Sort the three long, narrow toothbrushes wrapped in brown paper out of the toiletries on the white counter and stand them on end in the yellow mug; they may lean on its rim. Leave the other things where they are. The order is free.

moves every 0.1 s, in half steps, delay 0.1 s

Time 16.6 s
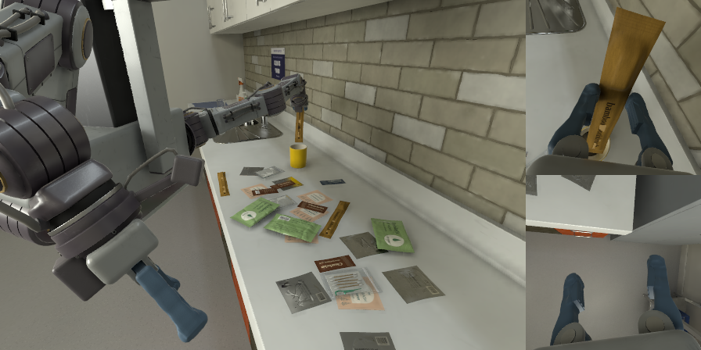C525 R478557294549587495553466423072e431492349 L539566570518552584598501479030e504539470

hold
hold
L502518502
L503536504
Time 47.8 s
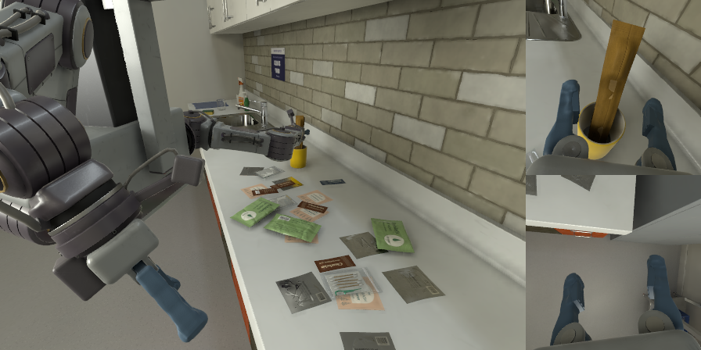C525 R479557294549587495553466423072e431492349 L535587551523522595597501476072e509565438

L475426401
L477434410e479460410
L481444426e476470423
L486460447
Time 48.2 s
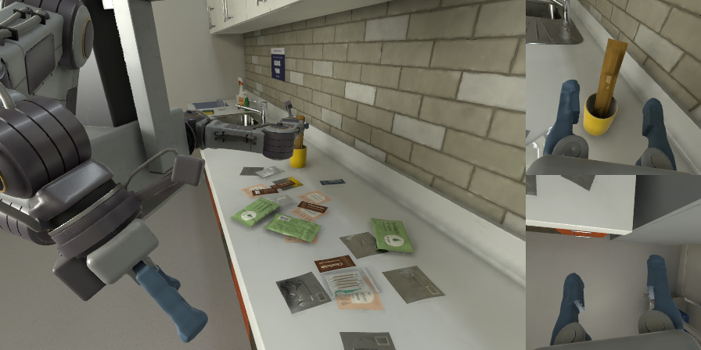C525 R479557294549587495553466423072e431492349 L531577537523522595597501476072e507559426

L492476471
hold
hold
hold
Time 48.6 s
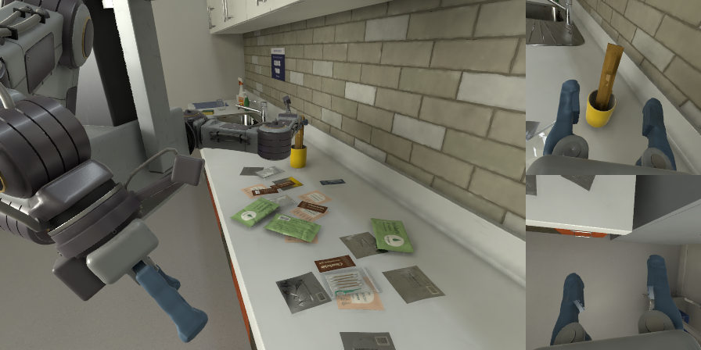C525 R479557294549587495553466423072e431492349 L530572531523522595597501476072e505556419

hold
hold
hold
hold
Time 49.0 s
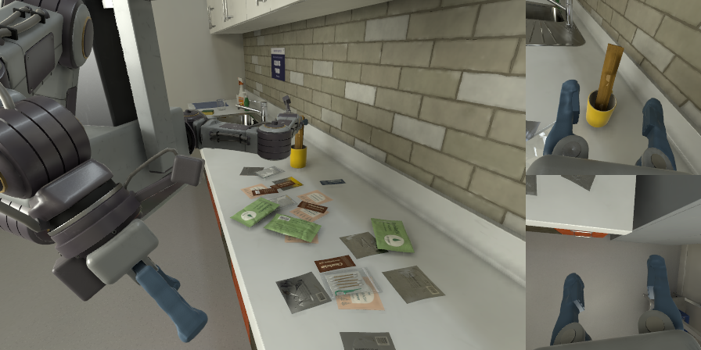C525 R479557294549587495553466423072e431492349 L530572531523522595597501476072e504556419

hold
hold
hold
hold
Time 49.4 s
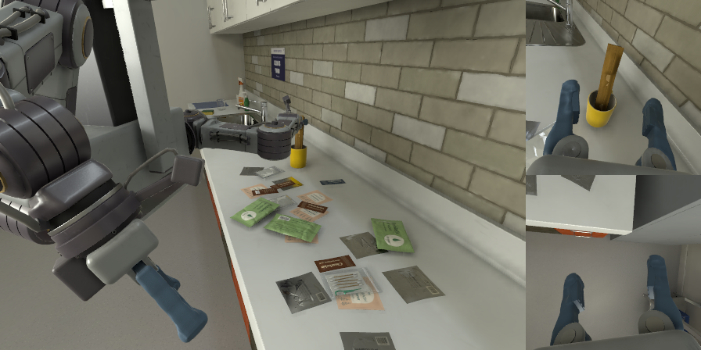C525 R479557294549587495553466423072e431492349 L530572531523522595597501476072e504556419

done
